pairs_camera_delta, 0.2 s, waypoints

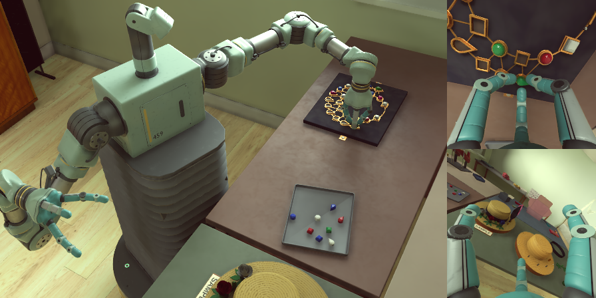R -334 173 1207, 90 31 -31, -44 59 -68, 142, tips 0 -82 147, 71 41 147, -71 41 147. L 464 -95 1802, 6 73 68, 97 -20 14, 20, tips 0 18 147, 17 -9 146, -16 -9 147. Base. Camera 1222, -6 -73 -68

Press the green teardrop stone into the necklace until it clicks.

R: position x=+0 y=+0 z=+0 rotation rx=+0.0 ry=+0.1 rz=-0.1 | L: position x=+0 y=-8 z=-6 rotation rx=+0.0 ry=-0.1 rz=+0.0 grip=+1 thumb thumb_x=+0 thumb_y=+1 thumb_z=+0 index index_x=-1 index_y=+0 index_z=+0 middle middle_x=+0 middle_y=+0 middle_z=+0
